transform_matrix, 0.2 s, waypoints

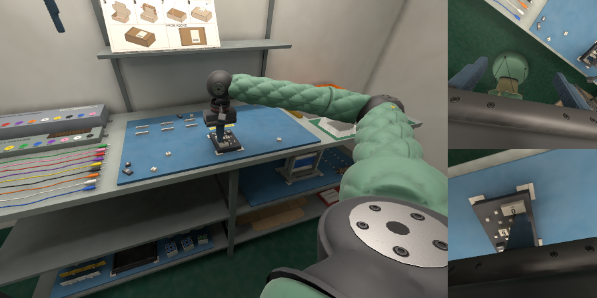R 604 -433 56, 0 1 -100, 36 93 1, 0. L 640 -26 437, 0 0 -100, 0 -100 0, 110. Base. Camera 127 -59 462, 62 -51 -60, -64 -77 0
right matrix: -0.934 0.357 0.004 0.604 0.357 0.934 0.006 -0.433 -0.001 0.007 -1.000 0.056; gripper: 0.000
left matrix: 1.000 0.001 0.003 0.640 0.001 -1.000 -0.002 -0.026 0.003 0.002 -1.000 0.437; gripper: 0.110
base: 0.000 0.000 0.000

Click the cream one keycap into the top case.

right matrix: -0.934 0.357 -0.001 0.603 0.357 0.934 0.000 -0.433 0.001 -0.001 -1.000 0.041
left matrix: 1.000 0.001 0.002 0.639 0.001 -1.000 -0.002 -0.026 0.002 0.002 -1.000 0.437
